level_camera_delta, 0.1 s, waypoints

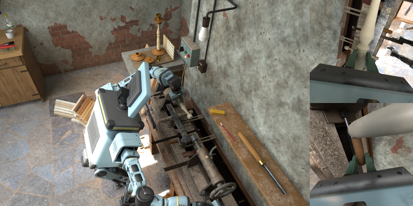R 378 1476 537, 66 71 25, 66 -71 25, 23. L 174 1276 1222, 25 97 0, -90 23 -38, 27. Base. Camera 2450, 0 72 69, 100 1 0

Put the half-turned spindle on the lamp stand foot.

R476450492501500500497 L495493478478501485473 B500500500
